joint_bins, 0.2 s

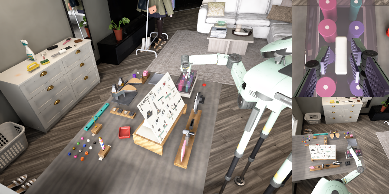R joints 39 106 -93 91 -105 96 105, 847 -41 151, 31 -43 -85, -82 -57 0, 34. Torso joints 612. Base. Camera -225 1002 1063, 69 -38 -62, -53 -85 -6

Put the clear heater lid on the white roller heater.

128 131 131 127 131 130 126 72 128 128 128 128
